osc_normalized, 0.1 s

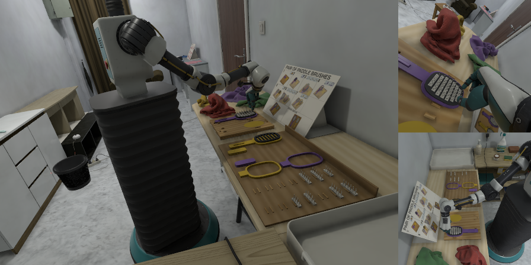R 590 -79 76, 2 1 -100, 32 95 1, 11, tips 15 28 124, 16 65 126, 6 44 74, -10 40 66, -21 39 60. Base. Camera -206 -1027 525, 38 82 -42, 87 -48 -14

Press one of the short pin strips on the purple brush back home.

[-0.059, 0.020, 0.008, 0.000, 0.006, -0.001, 0.90, 0.000, 0.000, 0.000, 0.000, 0.000, 0.000, 0.000, 0.000, 0.000, 0.000, 0.000, 0.000, 0.000, 0.000, 0.000, 0.000, 0.000, 0.000]
